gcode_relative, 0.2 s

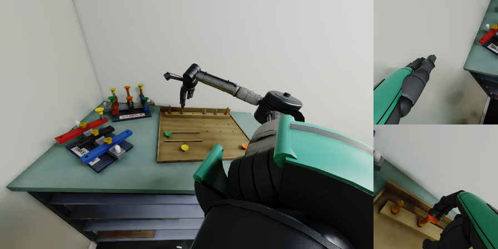R 473 -611 983, 2 -2 -100, 62 -78 3, 42, tips 15 18 125, 24 75 126, 6 75 125, -10 40 66, -22 39 59. L 391 126 1191, 0 1 -100, -100 0 0, 29, tips 55 -104 74, 27 -143 97, 4 -154 102, -18 -145 97, -39 -121 88. Base. Head -55 31. Camera 111 -74 1303, 41 -70 -58, -81 -57 11

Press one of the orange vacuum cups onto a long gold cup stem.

T1 G91 G1 X-1.0 Y-0.9 Z-13.3 A0.0 B0.0 C0.0 S42.2
T2 G91 G1 X0.0 Y0.0 Z0.0 A0.0 B0.0 C0.0 S29.5
